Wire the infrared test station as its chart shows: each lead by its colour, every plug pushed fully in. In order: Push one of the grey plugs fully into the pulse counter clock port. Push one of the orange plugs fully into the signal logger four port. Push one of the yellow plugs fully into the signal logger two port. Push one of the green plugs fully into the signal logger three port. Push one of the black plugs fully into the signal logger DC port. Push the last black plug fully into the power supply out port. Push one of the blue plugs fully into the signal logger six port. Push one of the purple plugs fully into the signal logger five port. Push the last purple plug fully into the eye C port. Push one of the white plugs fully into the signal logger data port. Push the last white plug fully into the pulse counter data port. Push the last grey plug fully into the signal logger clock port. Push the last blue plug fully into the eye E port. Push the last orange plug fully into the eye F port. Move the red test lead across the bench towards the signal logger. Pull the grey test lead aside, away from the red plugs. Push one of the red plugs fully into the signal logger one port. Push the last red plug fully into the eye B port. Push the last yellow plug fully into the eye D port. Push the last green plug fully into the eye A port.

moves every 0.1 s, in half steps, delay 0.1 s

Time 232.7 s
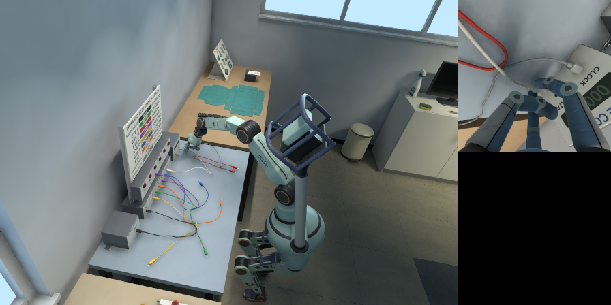C538 R459799637459591509411458519019t500527606i512503644m487504645e543714574

R495494516502502501500t500500501
R495496508501502503500t500500502
R493498503
R492500502
R490502501
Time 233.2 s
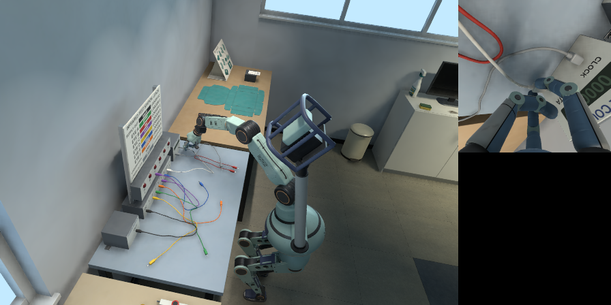C538 R457798640458590510412457520019t500527608i512503644m487504645e543716576

R492502502
R492500502
hold
hold
hold
R497498501496500500500
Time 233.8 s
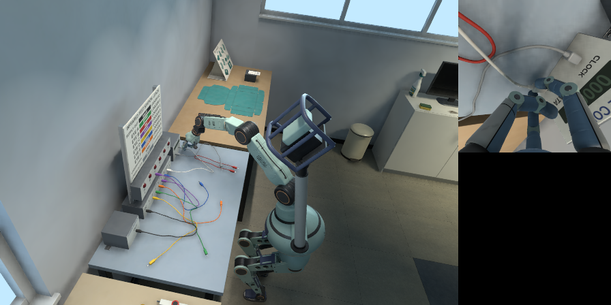C538 R455798640458590509412457520019t500527608i512502644m487504645e542717577

R493498503490500501500
R491502506479500503500
R491502506471500505500
R490502505475500505500
R488502504
